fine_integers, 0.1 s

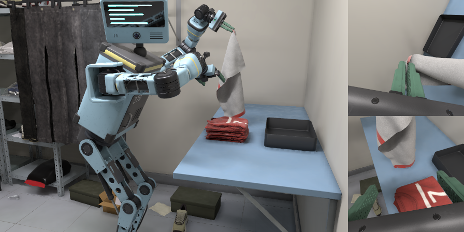R 484 96 1118, 33 75 -58, 94 -25 22, 108. L 538 325 1387, 86 -15 -48, -50 -20 -84, 5. Base. Camera 785 -1577 1361, -29 93 -25, 96 30 0
48354,9630,111791,-18839,-16277,-11681,10757,53788,32532,138654,-17245,15478,-11718,480,0,0,0

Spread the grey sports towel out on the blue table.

48496,9551,112584,-18702,-16148,-11579,10757,53703,32606,139030,-16348,16426,-12321,0,-5,-10,0
